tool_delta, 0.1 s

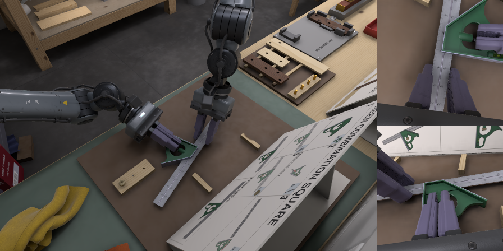R -45 588 410, 81 37 -46, -50 0 -87, 6. L 33 594 440, -22 90 -38, -86 1 51, 25. Base. Camera 622, -1 78 63, 100 1 0

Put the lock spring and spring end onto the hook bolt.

R501500501500498500494 L501503500498501502475
